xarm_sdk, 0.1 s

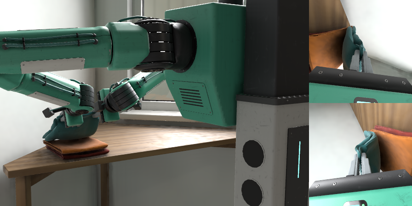R 526 193 147, 93 5 -37, -37 0 -93, 6. L 521 315 146, 92 -7 -38, 38 1 92, 7. Base. Camera -726 777 347, 83 -55 -12, -56 -83 1
right.set_servo_cartesian([526.1, 193.5, 147.5, -111.8, 1.2, -87.2])
right.set_gripper_position(50)
left.set_servo_cartesian([521.2, 315.0, 145.6, 112.3, 1.8, 86.6])
left.set_gripper_position(53)
base.move(0.0, 0.0, 0.0)

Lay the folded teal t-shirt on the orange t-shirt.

right.set_servo_cartesian([513.4, 193.9, 136.4, -111.6, 1.2, -87.2])
right.set_gripper_position(31)
left.set_servo_cartesian([508.5, 315.4, 134.4, 112.2, 1.8, 86.6])
left.set_gripper_position(38)
base.move(-0.1, 0.2, 0.0)
